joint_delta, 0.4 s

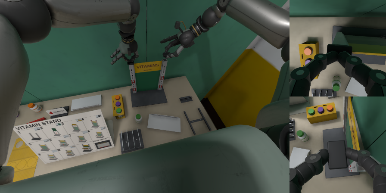R joints 95 58 -88 82 -70 38 131, 605 -259 404, 8 69 -72, 99 -12 -1, 18, tips 0 -20 143, 23 89 140, 0 16 146, -23 81 144. L joints 114 -9 -123 61 -64 24 -112, 666 -53 352, 24 1 -97, -8 -100 -4, 0, tips 0 9 145, 23 -102 130, 0 -6 147, -23 -102 129. Torso joints 922. Base. Camera 125 -19 784, 52 -12 -84, -23 -97 0

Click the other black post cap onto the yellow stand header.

R498497496490500502491485t500534481i500501500m500449459r500500500 L502499500498499502499501t500475485i500504503m500538471r500506505 B500500500
